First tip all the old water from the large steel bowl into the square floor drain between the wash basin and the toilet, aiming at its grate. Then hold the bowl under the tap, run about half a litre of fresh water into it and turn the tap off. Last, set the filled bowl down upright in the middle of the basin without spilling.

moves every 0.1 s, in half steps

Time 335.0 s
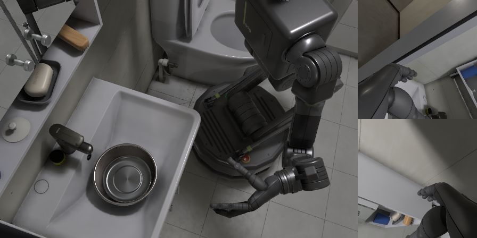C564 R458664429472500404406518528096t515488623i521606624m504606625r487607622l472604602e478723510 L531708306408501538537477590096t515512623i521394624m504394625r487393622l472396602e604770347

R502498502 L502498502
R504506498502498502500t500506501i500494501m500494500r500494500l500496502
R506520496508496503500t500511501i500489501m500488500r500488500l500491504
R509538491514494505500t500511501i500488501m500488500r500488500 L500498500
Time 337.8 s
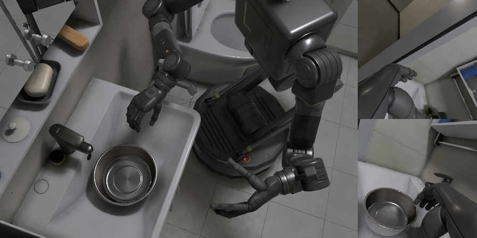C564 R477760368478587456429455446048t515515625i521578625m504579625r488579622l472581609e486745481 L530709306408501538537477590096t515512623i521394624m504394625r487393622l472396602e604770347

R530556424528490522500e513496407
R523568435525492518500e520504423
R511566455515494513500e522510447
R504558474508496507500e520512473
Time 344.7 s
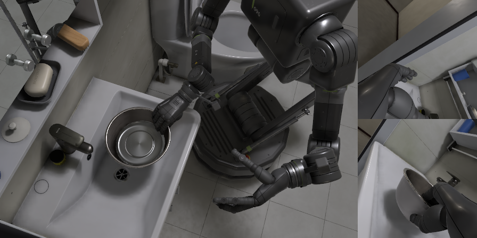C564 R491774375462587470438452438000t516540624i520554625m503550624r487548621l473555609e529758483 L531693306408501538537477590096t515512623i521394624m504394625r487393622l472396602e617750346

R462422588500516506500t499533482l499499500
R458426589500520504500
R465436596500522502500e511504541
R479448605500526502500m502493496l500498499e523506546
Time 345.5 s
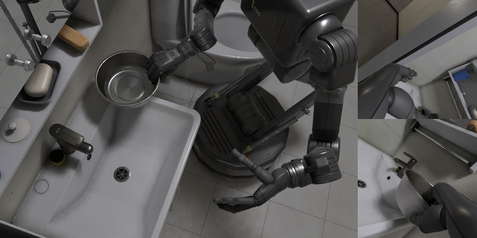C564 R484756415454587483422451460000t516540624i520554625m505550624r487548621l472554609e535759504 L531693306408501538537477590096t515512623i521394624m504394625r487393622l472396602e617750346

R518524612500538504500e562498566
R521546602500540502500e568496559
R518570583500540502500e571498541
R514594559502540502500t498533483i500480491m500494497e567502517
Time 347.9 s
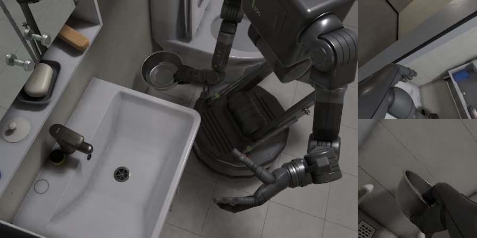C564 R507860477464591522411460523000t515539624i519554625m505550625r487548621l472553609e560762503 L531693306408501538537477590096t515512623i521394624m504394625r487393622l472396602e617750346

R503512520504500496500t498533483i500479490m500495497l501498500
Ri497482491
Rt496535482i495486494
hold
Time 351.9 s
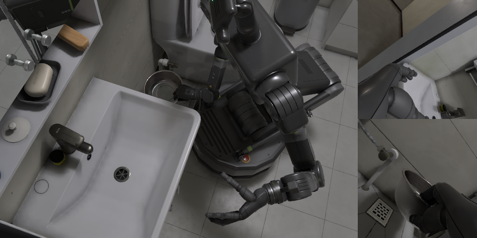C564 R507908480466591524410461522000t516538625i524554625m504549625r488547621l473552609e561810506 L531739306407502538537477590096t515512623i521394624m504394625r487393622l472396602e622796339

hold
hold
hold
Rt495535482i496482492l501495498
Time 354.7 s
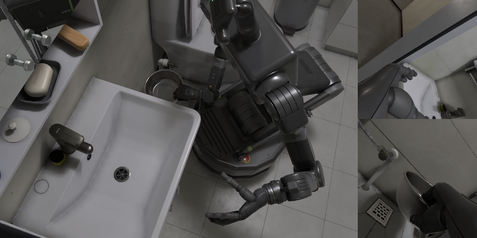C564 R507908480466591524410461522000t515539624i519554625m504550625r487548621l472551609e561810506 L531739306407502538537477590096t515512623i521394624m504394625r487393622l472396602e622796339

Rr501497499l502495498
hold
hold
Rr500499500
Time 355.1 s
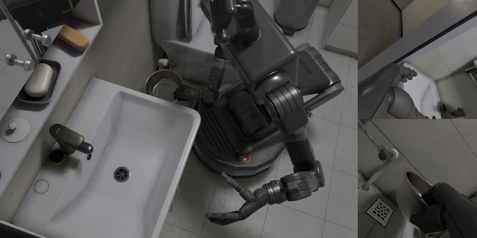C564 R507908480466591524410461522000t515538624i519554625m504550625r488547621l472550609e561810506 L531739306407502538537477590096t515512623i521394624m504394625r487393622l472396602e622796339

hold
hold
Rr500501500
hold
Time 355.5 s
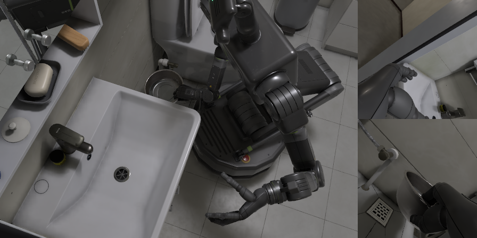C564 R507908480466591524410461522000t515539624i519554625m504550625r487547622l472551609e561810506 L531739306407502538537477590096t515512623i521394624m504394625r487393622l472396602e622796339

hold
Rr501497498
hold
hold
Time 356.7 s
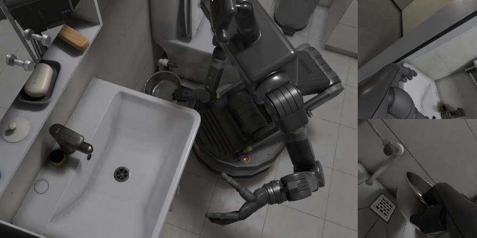C564 R505912480474593526407469520000t515539624i519554625m504550625r488547621l472550609e558811505 L531739306407502538537477590096t515512623i521394624m504394625r487393622l472396602e622796339

R482540502511500471500
R486542499513500469500t505538480i500481491m501492495l501499500
R494540497513500467500
R502534498513500469500
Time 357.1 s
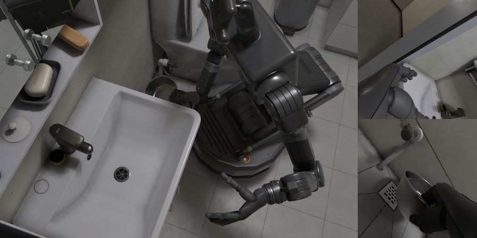C564 R504921480496595532402489518000t517539624i521554625m506549625r488548621l473552610e553813500 L530739306407502538537477590096t515512623i521394624m504394625r487393622l472396602e622796339

R506530501511500473500
R506520499508498479500
R504510500507498485500
R498504498505498488500
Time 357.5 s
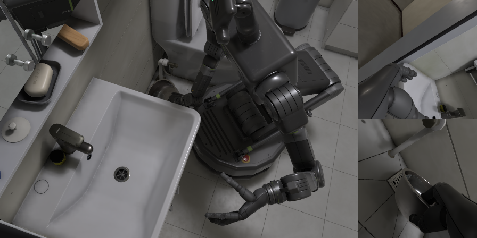C564 R505926481512592537402505517000t517539624i521554625m506550625r488548621l473553610e549815495 L530739306407502538537477590096t515512623i521394624m504394625r487393622l472396602e622796339

R494502499505498490500
R492500499503498490500
R492498497503500492500
R494498497502500496500
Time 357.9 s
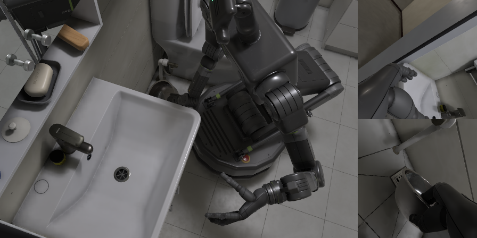C564 R505927480519590539402513516000t517539624i521554625m506550625r488548621l473553610e547815494 L530739306407502538537477590096t515512623i521394624m504394625r487393622l472396602e622796339

R496498500504500496500
R498498502
R496496500502500496500
R496496500502500496500
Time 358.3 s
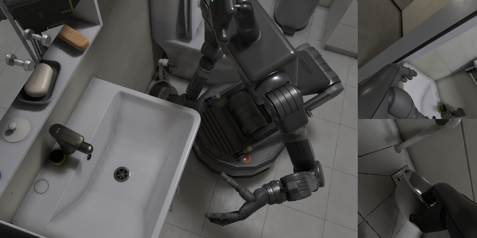C564 R504927480522589540403517517000t517539624i521554625m506550625r488548621l473553610e546816493 L530739306407502538537477590096t515512623i521394624m504394625r487393622l472396602e622796339

R494494499502500496500
R494494499502500498500
R494492499502498498500
R494492499502498496500
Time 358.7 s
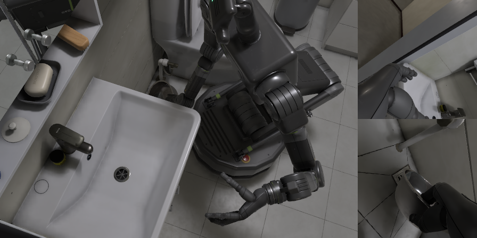C564 R503927480525588541403520516000t517539624i521554625m506550625r488548621l473553610e545816493 L530739306407502538537477590096t515512623i521394624m504394625r487393622l472396602e622796339

R494492499502500496500
R494492499502500496500t503536480r501495498
R496492500502500496500
R494492499503498494500
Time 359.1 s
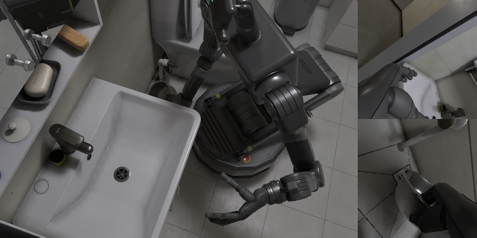C564 R502926480529586542404525516000t517539624i521554625m506550625r488548621l473553610e544816493 L530739306407502538537477590096t515512623i521394624m504394625r487393622l472396602e622796339

R494494499503498494500
R494494499503500494500
R496494500503500494500
R494492497503500494500
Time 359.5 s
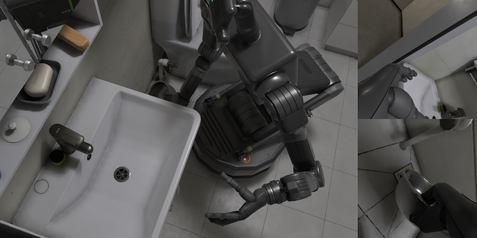C564 R502925480534584543406530516000t517539624i521554625m506550625r488548622l473553610e543816493 L530739306407502538537477590096t515512623i521394624m504394625r487393622l472396602e622796339

R492492499503498494500
R494492499503498494500
R494492499503500492500
R494492499503500492500
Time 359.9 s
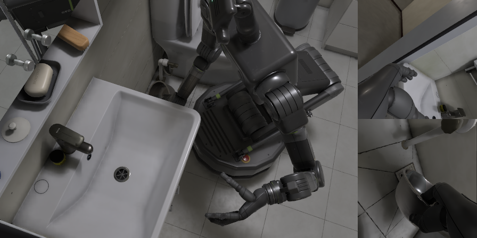C564 R501924480538581544408535515000t517540624i521554625m506550625r488548622l473553610e541816493 L530739306407502538537477590096t515512623i521394624m504394625r487393622l472396602e622796339

R492492499503500492500
R494494499503500490500
R492494499503500490500
R492494499503498490500
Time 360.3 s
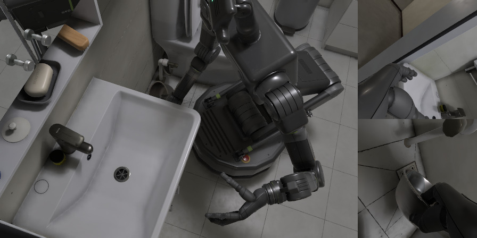C564 R500923480544578545410542516000t517540624i521554625m506550625r488548622l473553610e539816491 L530739306407502538537477590096t515512623i521394624m504394625r487393622l472396602e622796339

R492492499503498488500
R490492499501500488500
R490492499501500488500
R490492499503500488500t502535481r501494497
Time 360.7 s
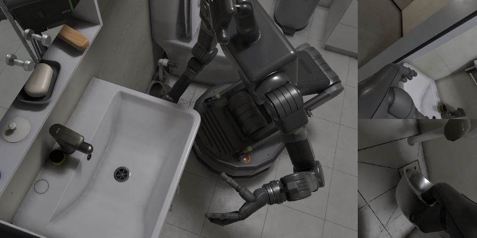C564 R498922480550573546414549516000t517540624i521554625m506550625r488548622l473553610e535816490 L530739306407502538537477590096t515512623i521394624m504394625r487393622l472396602e622796339

R488492499503500486500
R490488499503500484500
R488486499503498484500
R490482499503498484500
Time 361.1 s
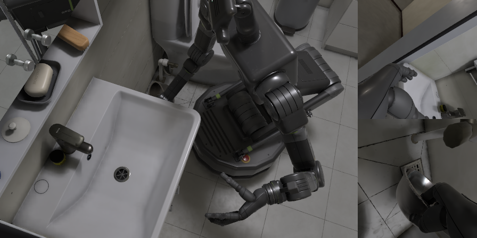C564 R497920480558567547420558516000t517540624i521554625m506550625r488548621l473552610e530816488 L530739306407502538537477590096t515512623i521394624m504394625r487393622l472396602e622796339

R488482499504500482500
R490478501504500478500
R488472501504500476500
R488456501505498470500
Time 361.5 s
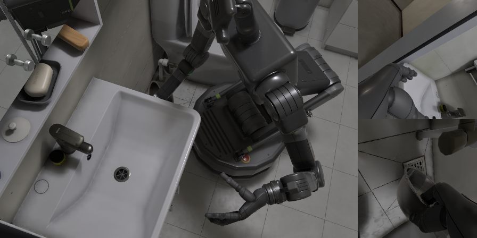C564 R495916479566557549429568517000t517540624i521554625m506550625r488548621l473552610e525816485 L530739306407502538537477590096t515512623i521394624m504394625r487393622l472396602e622796339

R486438503505498466500
R480428500505498464500
R480426500506500462500
R478432496505500464500m499491494
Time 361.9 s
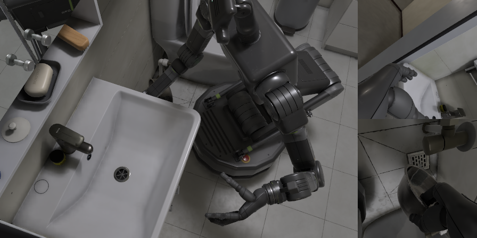C564 R492903480577538551447583519000t517540624i521554625m506550625r488548621l473551609e518814484 L530739306407502538537477590096t515512623i521394624m504394625r487393622l472396602e622796339

R480444498505500470500
R484462499502500480500
R490474501501500488500
R498486502501500494500
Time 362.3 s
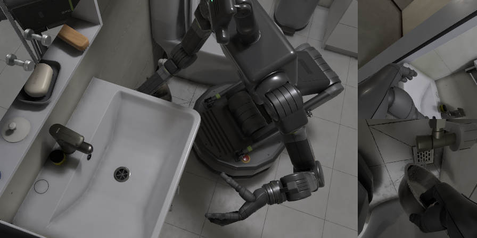C564 R489894479582524552461590520000t517540624i521554625m506550625r488548621l473551609e512812482 L530739306407502538537477590096t515512623i521394624m504394625r487393622l472396602e622796339

R498494500502500498500
R500498500502500498500
hold
hold
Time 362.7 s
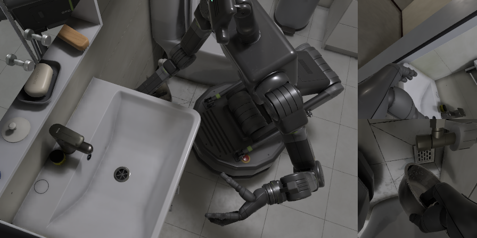C564 R489893479582523552462590521000t517540624i521554625m506550625r488548621l473551609e511812481 L530739306407502538536477590096t515512623i521394624m504394625r487393622l472396602e622796339

hold
hold
hold
hold
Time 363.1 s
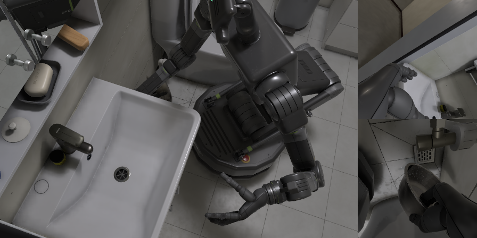C564 R489893479582523552462590521000t517540624i521554625m506550625r488548621l473551609e511812481 L530739306407502538537477590096t515512623i521394624m504394625r487393622l472396602e622796339

R500500500
hold
R500500500
hold
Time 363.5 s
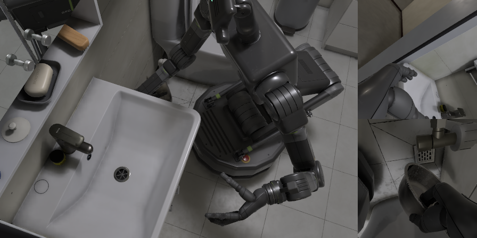C564 R489894479582523552462590521000t517540624i521554625m506550625r488548621l473551609e510812481 L530739306407502538537477590096t515512623i521394624m504394625r487393622l472396602e622796339

Rt501535481i498480490m499491495r501494496l498499500
hold
R502502500500500504500
R506510501499500508500
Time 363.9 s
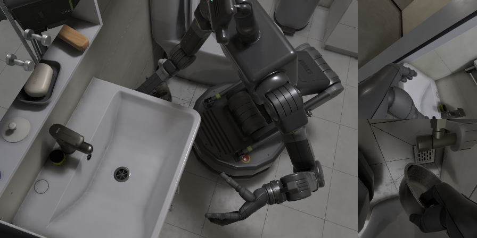C564 R489894479582523552462590520000t517540624i521554625m505550624r488547620l472550609e511812481 L530739306407502538537477590096t515512623i521394624m504394625r487393622l472396602e622796339

R510520503499500512500r501495497l500499500
R514528503498500518500
R516540501498500524500
R520554500497500532500
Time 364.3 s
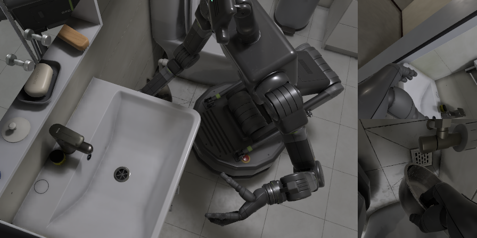C564 R491900479579533552452585519000t517540624i521554625m505550624r488547620l472550610e516814483 L530739306407502538537477590096t515512623i521394624m504394625r487393622l472396602e622796339

R520562498494502538500r500496498l501499499
R518566496494502542500
R516558496494502542500
R515546493496500542500e541504518
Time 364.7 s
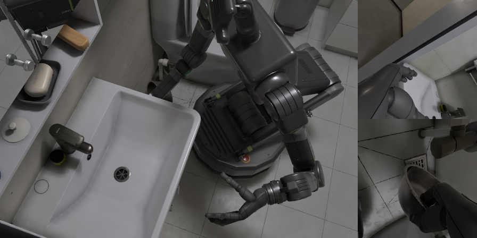C564 R494913479568554549432571517000t517540624i521554625m505550624r488548621l473551609e524816485 L530739306407502538537477590096t515512623i521394624m504394625r487393622l472396602e622796339

R517532494496500542500e548504527
R518520496494502542500e556502529
R523512494494502542500e564502530 L502498502
R522506496494502540500
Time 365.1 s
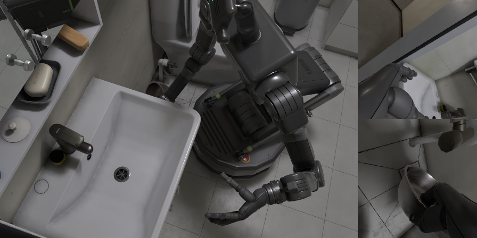C564 R497919477551572546415550516000t517540624i521554625m505550624r487548621l473551609e534816490 L530739306407502538537477590096t515512623i521394624m504394625r487393622l472396602e622796339

R525504494494502540500
R522504496494504540500
R525502494494504542500
R522500496494504542500
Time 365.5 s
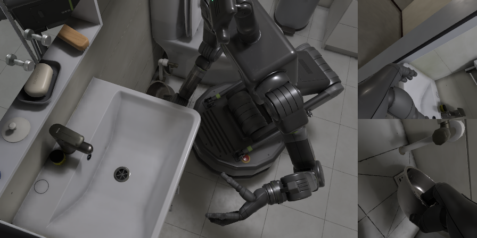C564 R501921476531585542405526516000t517540624i521554625m505550624r487548621l473551609e545815494 L531739306407502538537477590096t515512623i521394624m504394625r487393622l472396602e622796339

R520492496492504541500
R514482495492504539500
R506472497491504535500
R498468498491502529500
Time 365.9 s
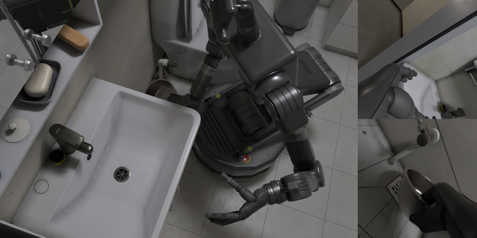C564 R503918475509593536402502518000t517540624i521554625m505550624r488548620l473551609e553814497 L531739306407502538537477590096t515512623i521394624m504394625r487393622l472396602e622796339

R492470499494500524500
R492480499496500518500
R496490500497500510500
hold
